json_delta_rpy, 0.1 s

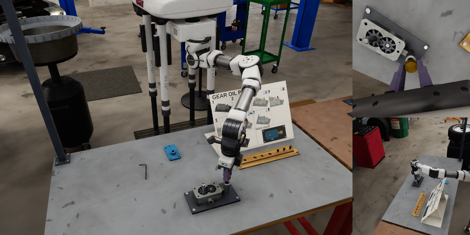R 840 -170 108, -1 1 -100, -62 78 1, 26. Base. Camera 1452 -618 872, -78 31 -55, 39 92 -3

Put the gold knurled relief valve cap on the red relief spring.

{"arm": {"position": {"x": -0.1, "y": -0.2, "z": -0.5}, "grip": 0.00}}
